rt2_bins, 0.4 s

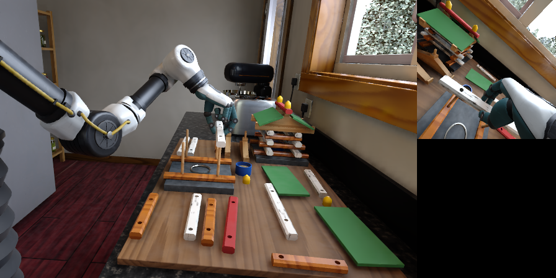R 568 -393 168, 4 -8 -100, 39 -92 9, 18, tips 14 30 124, 23 64 125, 6 64 125, -10 44 56, -21 39 54. Base. Camera -171 -662 366, 89 36 -28, 40 -92 6

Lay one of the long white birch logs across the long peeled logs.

0 126 127 121 130 130 130 246 128 128 128 128 128 128 128 128 128 128 128 128 128 128 128 128 128 128
